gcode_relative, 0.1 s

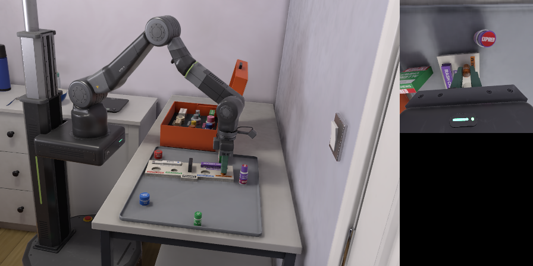R 662 -169 870, 0 0 -100, 18 -98 0, 17. Camera 800 -1412 1511, -17 91 -38, 98 21 6

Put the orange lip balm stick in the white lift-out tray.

G91 G1 X0.0 Y-0.1 Z-0.5 A0.1 B0.1 C0.0 S26.8
